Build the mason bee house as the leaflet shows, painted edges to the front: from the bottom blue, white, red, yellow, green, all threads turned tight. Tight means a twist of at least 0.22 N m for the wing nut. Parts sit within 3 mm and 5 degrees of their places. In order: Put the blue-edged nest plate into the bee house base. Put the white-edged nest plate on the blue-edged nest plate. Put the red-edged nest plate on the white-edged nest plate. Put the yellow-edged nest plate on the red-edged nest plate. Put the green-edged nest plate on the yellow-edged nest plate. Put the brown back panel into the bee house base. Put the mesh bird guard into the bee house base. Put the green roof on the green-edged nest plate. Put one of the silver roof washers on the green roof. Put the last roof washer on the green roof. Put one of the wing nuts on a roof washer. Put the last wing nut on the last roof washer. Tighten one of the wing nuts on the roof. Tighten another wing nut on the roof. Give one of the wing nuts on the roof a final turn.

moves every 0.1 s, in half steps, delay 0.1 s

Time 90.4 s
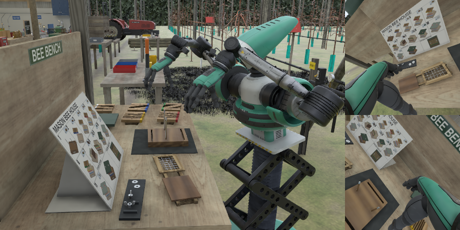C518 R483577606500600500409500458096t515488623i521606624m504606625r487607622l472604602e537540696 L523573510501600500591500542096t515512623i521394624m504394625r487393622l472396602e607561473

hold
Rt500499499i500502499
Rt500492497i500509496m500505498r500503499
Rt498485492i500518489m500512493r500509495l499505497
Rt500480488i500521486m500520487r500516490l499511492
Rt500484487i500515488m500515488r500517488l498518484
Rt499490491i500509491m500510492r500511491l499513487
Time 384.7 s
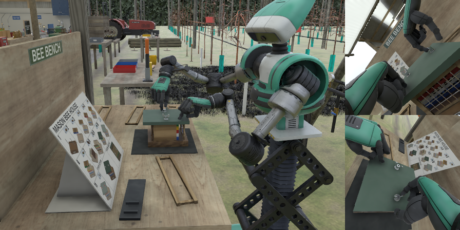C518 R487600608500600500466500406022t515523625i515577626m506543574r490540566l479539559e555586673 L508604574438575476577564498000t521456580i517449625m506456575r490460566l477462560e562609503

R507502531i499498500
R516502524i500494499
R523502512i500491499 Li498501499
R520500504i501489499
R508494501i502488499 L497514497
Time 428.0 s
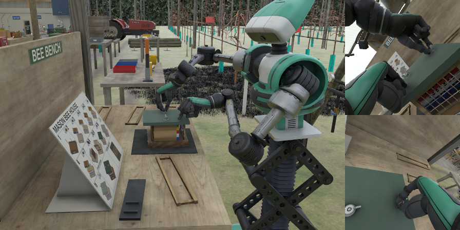C518 R488602600499600500413499549000t512539623i522546622m509562626r490543556l478542551e541548667 L507604574438574475577564498000t521456580i517450625m506456575r490460566l477462560e562609503

R500502500499514497500
R500500500499514497500t518532483i499494497m496474485
R500500500501514498500 Li501507497
R500502500501514498500
R500502500501514498500 Li501506497
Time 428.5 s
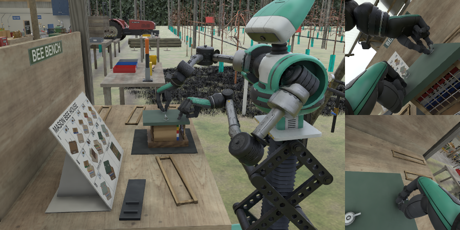C518 R488602600499600500419500558000t512539623i523546622m507562626r490543556l478542551e539548665 L508604574438575475577564498000t521456580i516447626m506456575r490460566l477462560e562609503

R502500501499514497500 Li501508497
R502500501499514497500
R500502500500514500500 Li502510497
R500500500500514500500
R500500500501514498500 Li502511496
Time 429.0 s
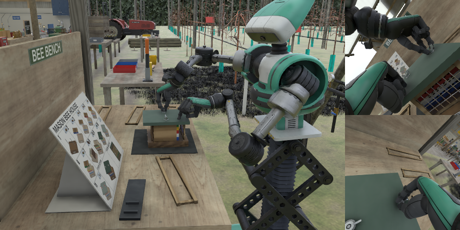C518 R488602600499600499426500567000t513539623i523546623m507562626r490543556l478542551e538549662 L508604574438574475577564498000t521456580i517447626m506456575r490460566l477462560e562609503

R500502500501514498500e494496489
R500500500501514498500 Li502511496
R500500500499516497500e495490487 L499516497i502512496
R500500500499516497500
R502500501501514498500e495492487 L499514497
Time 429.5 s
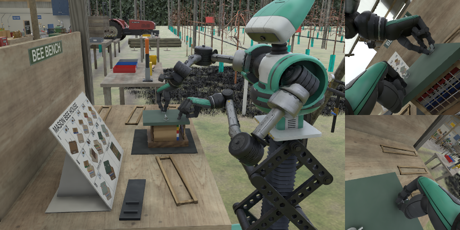C518 R487602600500600500434500575000t512539623i523546623m507562626r490543556l478542551e537547660 L507604574438574475577564498000t521456580i517448626m506456575r490460566l477462560e563609503

R502502501500514500500 Li502513495
R500500500500514500500e496490490 Li502514495
R500500500501496498500e501500503 Li503515494
hold
Ri497493497m498473483 Li503515494
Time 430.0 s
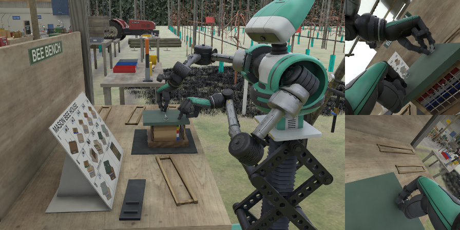C518 R487602600499600500435499576000t513539623i523546623m507562626r490543556l478542551e536547659 L507604573438574475577564498000t521456580i519449626m506456575r490460566l477462560e562609503

Li500516493
Rt517531483i497492496m498474484 Li498516493
R498500499498506499500
R497500501500512500500i499493496m498473483e496494490 L497518501i498516493
R497500501500518500500e495484485 L498514495i503516493
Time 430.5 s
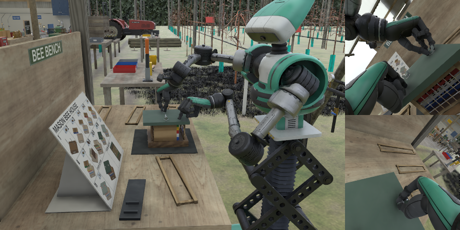C518 R487602600499600500437500578000t513539623i522546623m507562625r490543556l478542551e536546658 L507604574438574475577564498000t521456580i517451625m506456575r490460566l477462560e562609503

R496500500500520500500 Li504516493
R496500500500516500500t518532482i498495498m498475485 L500514496
R497500503500510500500e496496490
R498500499500498500500
hold
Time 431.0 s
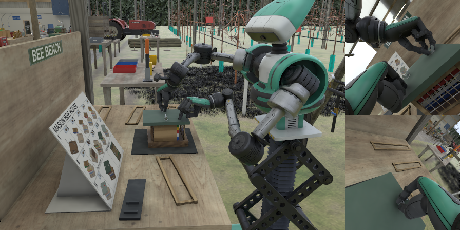C518 R487602600499600500443500582000t511538623i521545623m507562625r490543556l478542551e535544656 L507604574438574476577564498000t521456580i517452625m506456575r490460566l477462560e562609503

hold
hold
hold
R500500500500492500500t513525489i500497499m499480490
R500500500500482500500t506509497i500499499m499493497
R499500497500478500500t499499500i499500500m499501500
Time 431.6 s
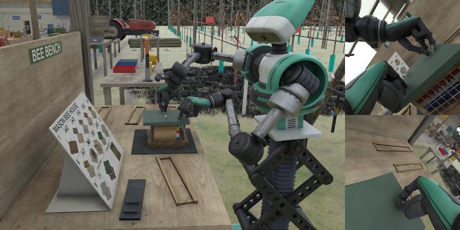C518 R487602600499600500438500579000t512538623i522546623m510561625r490543556l478542551e536544659 L507604574438574475577564498000t521456580i517452625m506456575r490460566l477462560e562609503

R497502497501478498500t499499500i500501500
R499502497501484498500t499498500i500501500m499502500
R500498500500494500500t500498500i500502500m499503500 L502510496
R500480500t501494500i501508500m499506500r500499501l500499501 L502490496e515510511
R498460504t503489500i501517501m500511500r500499502l501497503 L499466491500498496500e526520522
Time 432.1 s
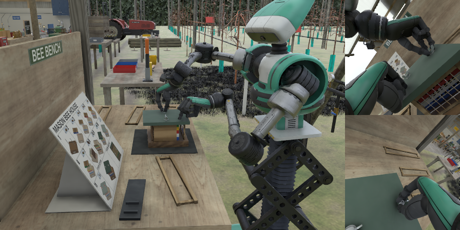C518 R487602600499600500428500570007t511535623i522549623m506565625r490543556l478542551e538543661 L507604573438575475577563498000t521456580i517454624m506456575r490460566l477462560e563610504

R494448526500504500500t503485501i501518501m500513500r500498506l500499503 L495444465505496489500e522518514
R486450553500506500500t503489501i501518502m500509500r500499504l501499505 L488436434510494480500i499498501e512508498
R478460573501508498500m500502500r500499506l501499504 L484440415515492476500i499494503e505502493
R473468584501510498500m500498500r500499505l500499502 L481450410513490475500i499493503
R472472588500510500500i500502500m500497500l500500502 L485460422511492479500i499495502
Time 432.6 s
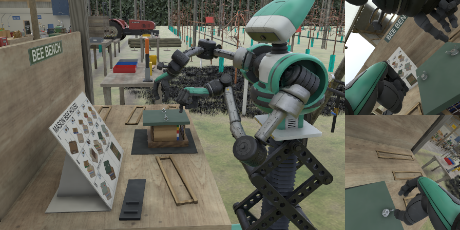C518 R483590612500600500432500573040t515520624i523573625m506577625r490541563l479539557e544539669 L505590559452585479586550507000t521457580i518458623m506456575r490460566l477462560e566612505

R474472589500510500500r500500502l500500502 L488468441509494484500
R474474587501510498500r500500501 L494480467504496491500
R476476583500510500500 Li500498501
R480480569502508501500l501500501
R485484552502506501500e516494513 L500500500500500500500i500498501
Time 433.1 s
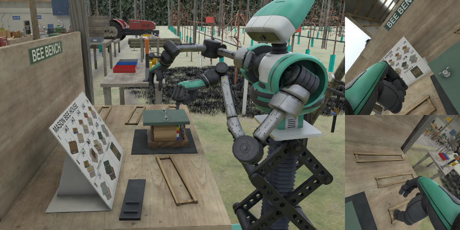C518 R476583635500600499439501579040t515520624i523574625m506575625r490540566l478539559e551540678 L503584548462591482591540512000t521456580i518454624m506456575r490460566l477462560e565611505

R493490527
R497496507500502500500
R500500500
hold
hold
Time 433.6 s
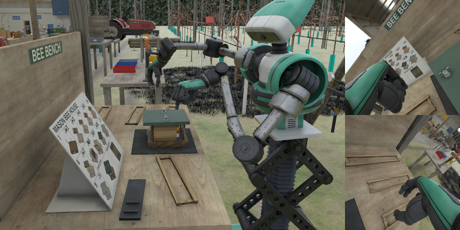C518 R475581640500600500441500580040t515520624i523574625m506575625r490540566l479539559e552539679 L503584548462591482591540512000t521456580i518453624m506456575r490460566l477462560e565611504

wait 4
Lt500500502i499496501
Lt499502518i498482504m500500511r500501505l500500501
Lt496519538i498466504m499491531r499498526l501503514
Lt495542540i501451501m498462546r498472551l499489539
Lt495552524i503456496m498441537r498443549l494457546
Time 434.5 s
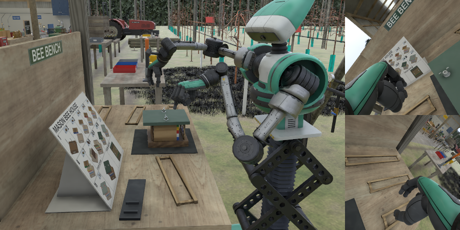C518 R475581640500600500441500580040t515520624i523574625m506575625r490540566l479539559e552539679 L503584548462591482591540512007t519464609i516432629m505453597r489461583l478465569e565611504

Lt498537507i504473496m499448518r499443528l493435527
Lt499519498i503487497r500464505l496446504
Lm500490499r500482498l500476495
Lr500490498l501491496
Li501498499m500499500l500496498
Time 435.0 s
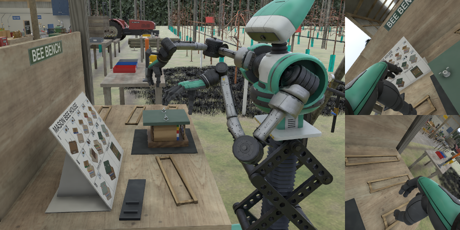C518 R475581640500600500441500580040t515520624i523574625m506575625r490540566l479539559e552539679 L503584548462591482591540512096t515511623i520396625m504394625r488397622l472399604e565611504

hold
hold
hold
hold
hold
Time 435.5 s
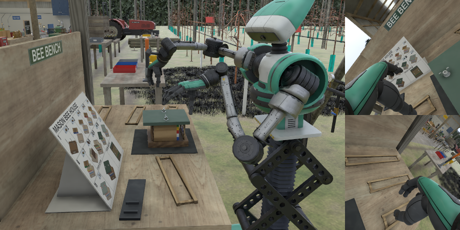C518 R475581640500600500441500580040t515520624i523574625m506575625r490540566l479539559e552539679 L503584548462591482591540512096t515512623i521399626m504394625r488393621l472396602e565611504

hold
hold
hold
hold
hold
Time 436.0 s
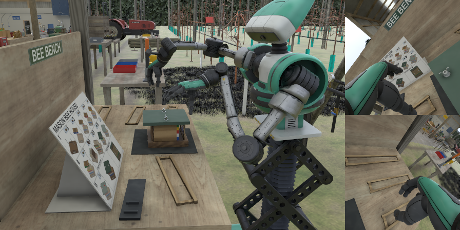C518 R475581640500600500441500580040t515520624i523574625m506575625r490540566l479539559e552539679 L503584548462591482591540512096t515512623i521399626m504394625r488393621l472396602e565611504

done
